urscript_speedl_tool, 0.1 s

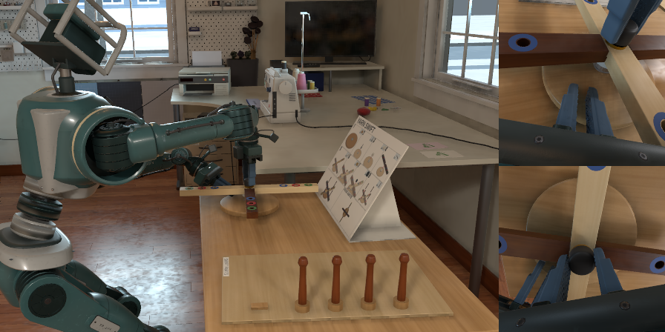R -8 533 1623, 1 100 0, 41 -1 -91, 31. L -66 589 1676, 81 51 -30, -34 -1 -94, 12. Base. Camera 625, 0 29 96, 100 1 0

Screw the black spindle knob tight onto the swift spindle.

speedl(in_tool([0.003, 0.002, 0.002, -0.01, 0.01, 1.53]), a=5) # right
rq_move(253) # right
speedl(in_tool([0.000, 0.000, 0.000, 0.00, 0.00, 0.00]), a=5) # left
rq_move(228) # left
set_base([0.000, 0.000, 0.00])
